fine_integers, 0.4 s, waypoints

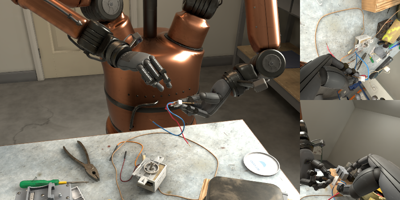R 494 -61 188, 38 59 -72, 79 21 58, 20, tips 13 17 104, 13 62 105, 6 37 62, -8 33 56. L 512 -17 147, 8 -98 20, 2 20 98, 0, tips 12 -35 104, 21 -42 106, 5 -41 104, -8 -36 48. Camera 1094 -199 519, -85 15 -51, 18 98 0
49365,-6118,18832,-15869,-24362,-11776,2016,1298,1674,10402,1265,6214,10483,552,3686,6214,-819,3349,5592,51240,-1748,14741,13642,791,418,0,1199,-3541,10441,2083,-4220,10558,525,-4141,10422,-837,-3578,4771

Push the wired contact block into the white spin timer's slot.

50012,-5216,17719,-15750,-25278,-12055,2130,1300,1610,10411,1249,6305,10486,552,3690,6281,-819,3336,5580,51392,-1792,14780,13510,1589,-537,0,1278,-4227,10219,1970,-3946,10427,516,-3988,10341,-835,-3576,4779
